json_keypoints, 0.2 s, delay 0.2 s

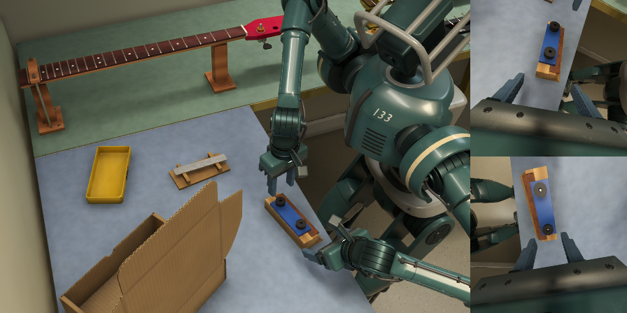R 364 47 115, 0 1 -100, 96 27 1, 47. L 320 204 60, 12 -73 -67, -98 -21 6, 90. Base. Camera 772 829 1116, -24 -66 -72, -94 35 -1
{"right": {"points": [363.6, 45.7, 234.8, 331.9, 37.8, 114.6, 396.1, 55.6, 114.9]}, "left": {"points": [306.1, 292.4, 140.3, 266.7, 192.9, 63.0, 374.1, 216.1, 56.7]}, "base": [0.0, 0.0, 0.000]}

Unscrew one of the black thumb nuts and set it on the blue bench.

{"right": {"points": [364.1, 45.6, 234.8, 332.1, 38.0, 114.7, 396.5, 55.4, 114.9]}, "left": {"points": [306.2, 288.6, 136.5, 269.3, 189.4, 59.0, 372.8, 211.7, 53.7]}, "base": [-0.2, -0.1, 0.000]}
